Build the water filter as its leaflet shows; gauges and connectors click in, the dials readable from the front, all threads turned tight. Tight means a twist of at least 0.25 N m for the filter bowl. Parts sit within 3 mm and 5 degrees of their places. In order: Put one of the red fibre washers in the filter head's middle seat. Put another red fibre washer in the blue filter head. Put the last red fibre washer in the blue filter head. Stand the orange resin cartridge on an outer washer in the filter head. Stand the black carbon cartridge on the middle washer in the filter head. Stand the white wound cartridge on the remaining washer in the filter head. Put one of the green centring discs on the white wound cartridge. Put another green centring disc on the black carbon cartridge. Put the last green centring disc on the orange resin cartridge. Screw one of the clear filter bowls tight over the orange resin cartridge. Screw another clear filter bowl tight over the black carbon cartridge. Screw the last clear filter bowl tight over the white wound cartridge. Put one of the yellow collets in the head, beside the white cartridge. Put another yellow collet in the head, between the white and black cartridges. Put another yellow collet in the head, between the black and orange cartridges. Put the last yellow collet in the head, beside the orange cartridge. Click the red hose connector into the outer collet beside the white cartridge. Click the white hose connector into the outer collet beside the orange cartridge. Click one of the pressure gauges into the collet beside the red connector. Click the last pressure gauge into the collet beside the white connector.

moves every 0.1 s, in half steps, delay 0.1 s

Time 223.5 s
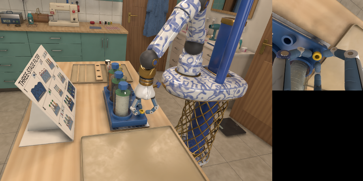C528 R516618423499600499526499403033t500475633i522512632m479512632e562500465

R515460519
R534470546
R538488575502498499500e527460542
R513498600502494499500e509464547
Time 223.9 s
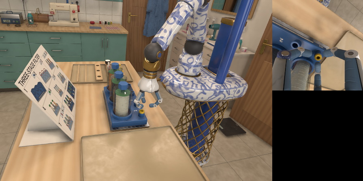C528 R521612432499600499526499404034t500475633i522512632m479512632e566493472

R482504614502490499500e487472552
R463506622502486499500e474478553
R459506622502484499500e468484551
R457504623502484499500e468486551
